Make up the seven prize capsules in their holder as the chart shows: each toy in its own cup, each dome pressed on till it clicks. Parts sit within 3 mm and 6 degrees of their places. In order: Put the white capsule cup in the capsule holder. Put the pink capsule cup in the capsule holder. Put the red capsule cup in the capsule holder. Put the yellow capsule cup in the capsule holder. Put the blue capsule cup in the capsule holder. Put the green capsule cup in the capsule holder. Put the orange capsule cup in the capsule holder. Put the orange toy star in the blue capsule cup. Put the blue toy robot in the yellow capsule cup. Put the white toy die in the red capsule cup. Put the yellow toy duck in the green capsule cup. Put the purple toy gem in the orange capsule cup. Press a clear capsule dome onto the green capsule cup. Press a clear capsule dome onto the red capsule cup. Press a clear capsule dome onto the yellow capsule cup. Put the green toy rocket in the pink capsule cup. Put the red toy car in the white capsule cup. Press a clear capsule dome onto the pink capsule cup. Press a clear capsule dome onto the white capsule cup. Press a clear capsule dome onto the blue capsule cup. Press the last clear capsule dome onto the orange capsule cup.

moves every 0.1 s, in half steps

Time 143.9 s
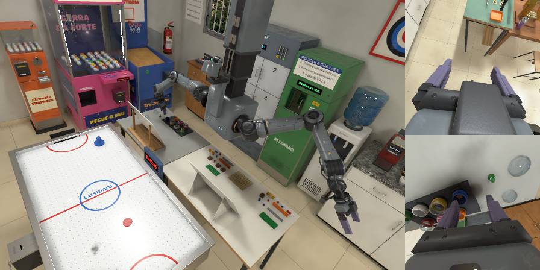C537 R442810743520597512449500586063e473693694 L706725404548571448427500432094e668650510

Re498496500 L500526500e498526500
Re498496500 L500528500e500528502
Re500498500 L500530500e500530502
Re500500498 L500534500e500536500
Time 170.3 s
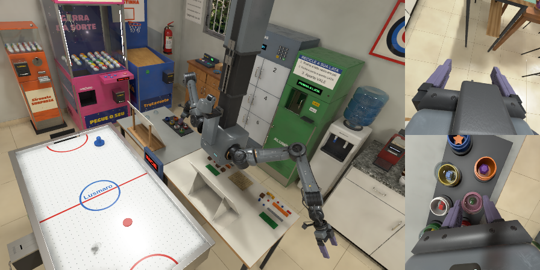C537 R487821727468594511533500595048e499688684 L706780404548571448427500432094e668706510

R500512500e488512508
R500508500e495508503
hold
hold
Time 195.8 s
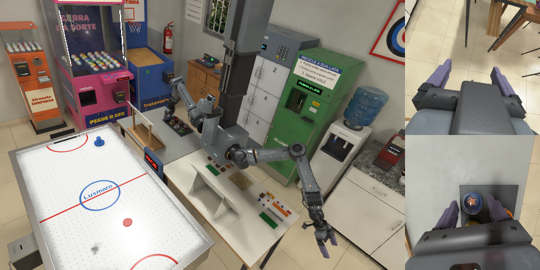C537 R453820737479596517563500578067e476696676 L706780404548571448427500432094e668706510

R494446501
R468440506503500505500
R441450513505500507500
R415472521507500507500e487504492
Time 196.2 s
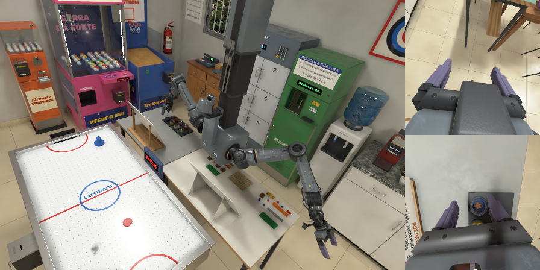C537 R444808740475595520563500578067e477690672 L706780404548571448427500432094e668706510

R400492524508500510500e477522502
R394502525510500512500
R392506524510500512500
R392508524510500512500
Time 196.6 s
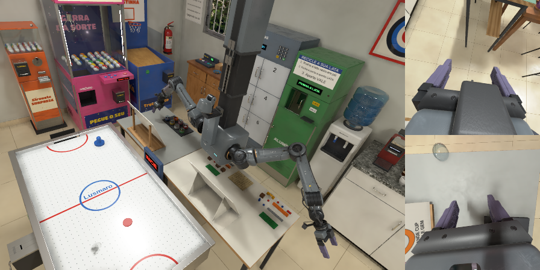C537 R420809745468591526563500578067e472697674 L706780404548571448427500432094e668706510

R391510526510500512500
R392512524510500512500
R394514525510500512500
R394516525510500512500
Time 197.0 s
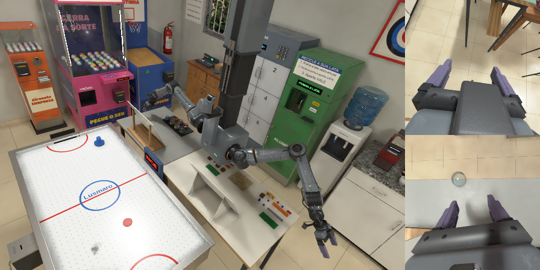C537 R399811750461587531563500578067e467708678 L706780404548571449427500432094e668706510

R394518525510500512500
R402524522510500512500
R419528519510500510500
R453520514507500507500
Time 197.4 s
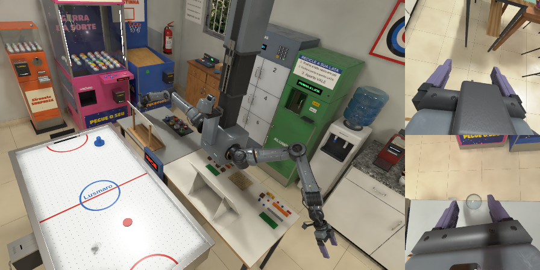C537 R377817755454581537563500578067e462727682 L706780404548571449427500432094e668706510

R486512508
hold
hold
hold
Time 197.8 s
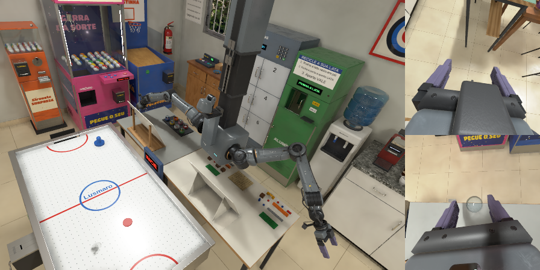C537 R376817755453580538563500578067e462730682 L706780404548571448427500432094e668706510

R493520505
R490540510
R496544511
R497534507
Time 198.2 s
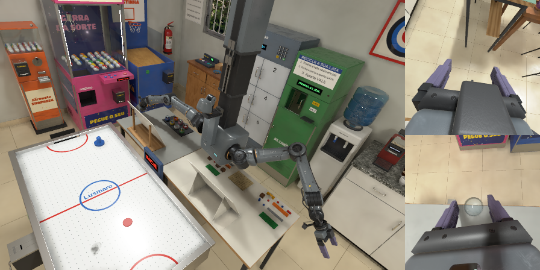C537 R375825757453580538563500578067e462738684 L706780404548571448427500432094e668706510

R497528504
R500522500
R500512500
hold
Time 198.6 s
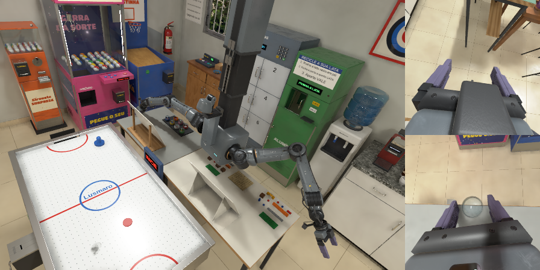C537 R375829757453580538563500578067e461743684 L706780404548571448427500432094e668706510

hold
hold
R500500500500500500471
hold
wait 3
